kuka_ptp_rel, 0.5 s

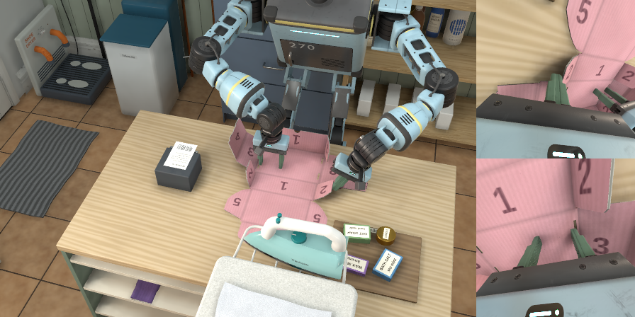R joints 124 17 -107 84 -86 74 -113, 548 -61 15, 0 0 -100, 0 -100 0, 58. L joints 118 36 -97 75 -71 65 -146, 616 168 39, 1 -41 -91, 1 -91 41, 0. Torso joints 334. Base. Camera 1757 227 1363, -65 -22 -73, -28 96 -4

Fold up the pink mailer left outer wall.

R: PTP_REL {A1 -0.35, A2 -0.17, A3 -0.09, A4 -0.30, A5 -0.24, A6 -0.19, A7 -0.05}
R: GRIP(58.0)
L: PTP_REL {A1 -0.20, A2 -0.02, A3 0.19, A4 -0.07, A5 -0.14, A6 0.03, A7 -0.02}
L: GRIP(0.3)
